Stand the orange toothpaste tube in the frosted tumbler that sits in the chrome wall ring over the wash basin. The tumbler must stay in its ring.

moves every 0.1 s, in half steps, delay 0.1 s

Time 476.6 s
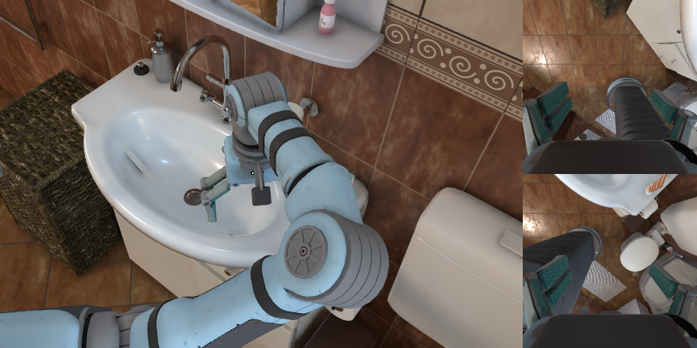C551 R503675371499600501599500511120e521615314 L352728427500600500599500511120e358689370

hold
R497500499501500502500
R491502499498502507500
R480502498498504518500
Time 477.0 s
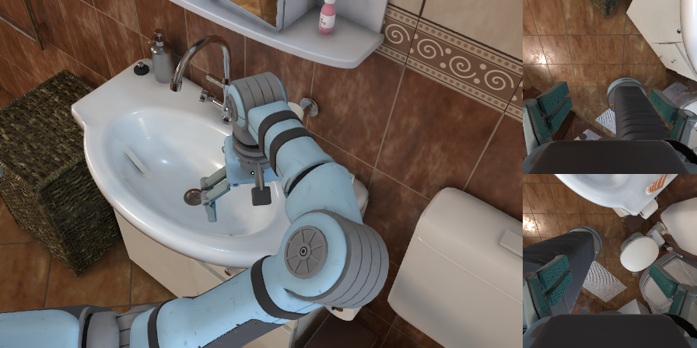C551 R503675371499600501599501511120e522615313 L352728427500600500599500511120e358689370

R465502497496508531500
R453500497496510544500
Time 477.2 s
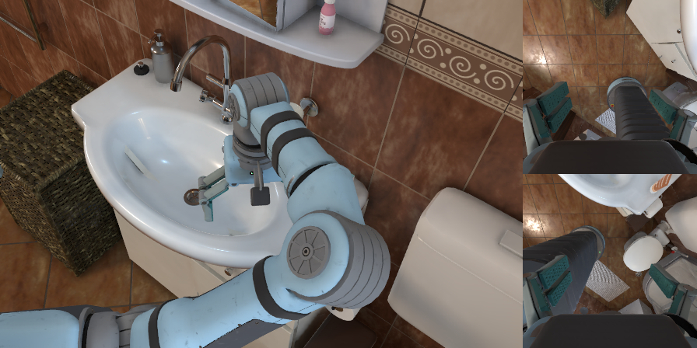C551 R501675371494600500599506510120e523616314 L352728427500600500599500511120e358689370

R442492496491512556500
R429480495488512570500
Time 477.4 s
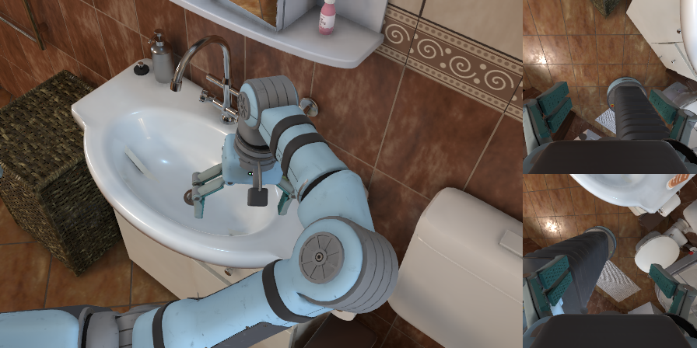C551 R496675371480598499598520506120e526620314 L352728427500600500599500511120e358689370

R423462492483512582500
R423440492478508592500
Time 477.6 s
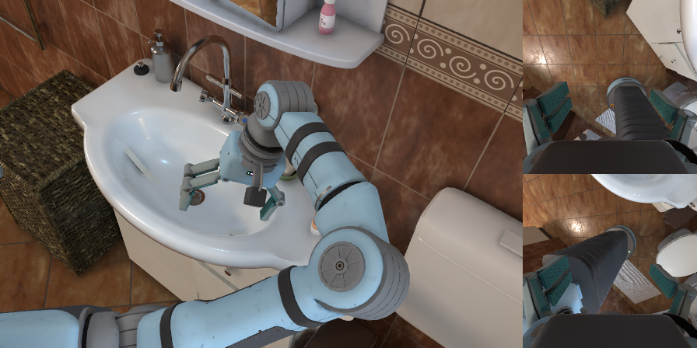C551 R489673370458591496591542501120e531626315 L352728427500600500599500511120e358689370

R434416491473502602500
R454392488467496610500
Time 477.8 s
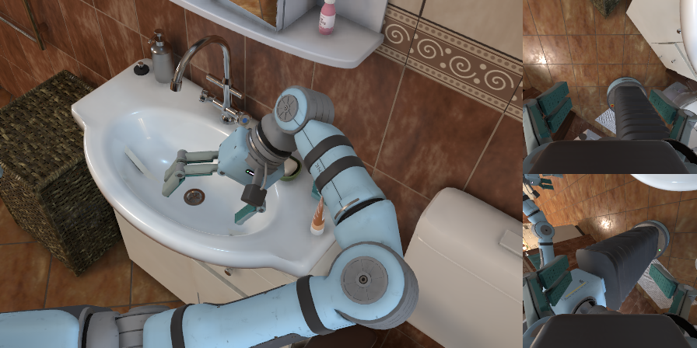C551 R481667369432573492573568494120e537636317 L352728427500600500599500511120e358689370

R487374485465486615500
R525364487463476622500e514654548
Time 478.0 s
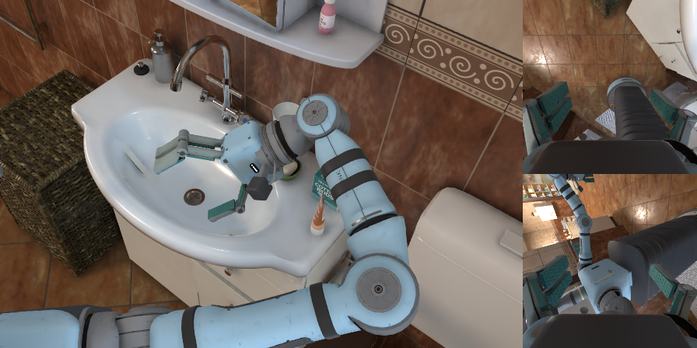C551 R476657368411542485544588486120e541648320 L352728427500600500599500511120e358689370

R571370491464466624500
R614386495465454628500
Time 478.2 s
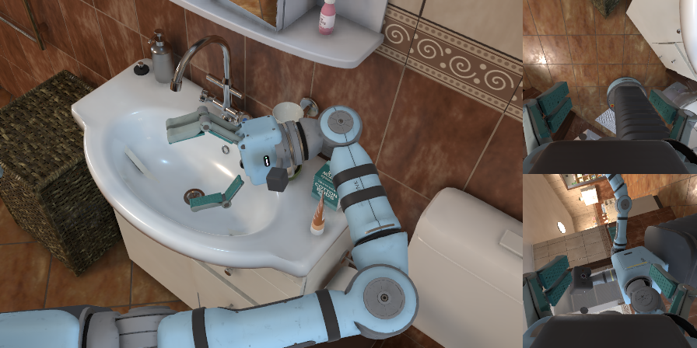C551 R478643366403501476507597476120e543662324 L352728427500600500599500511120e358689370

R654420507469444628500
R682468521476436628500
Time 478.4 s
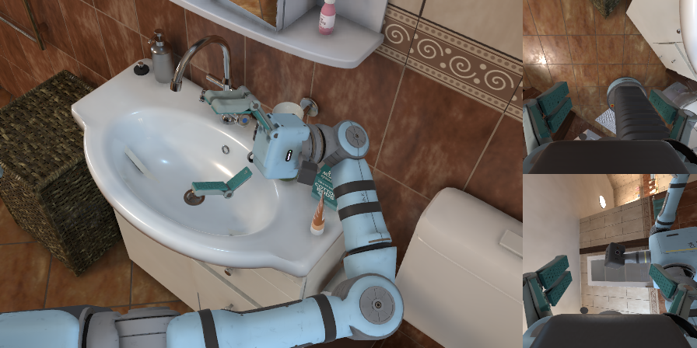C551 R489631366416458465471588463120e541678330 L352728427500600500599500511120e358689370

R699520540482430628500
R694576561492426625500
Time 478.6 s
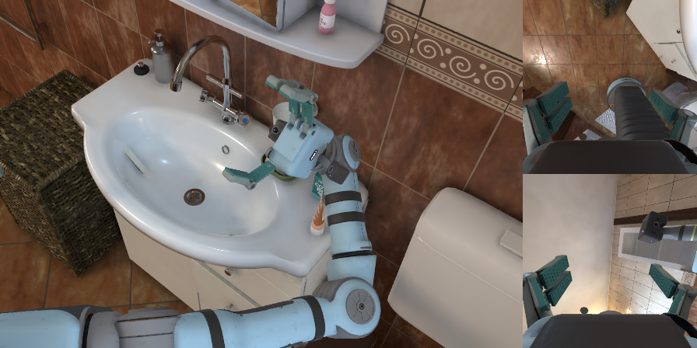C551 R507626368450425457446566447120e535692337 L352728427500600500599500511120e358689370

R671628582499426623500
R635670600504428619500
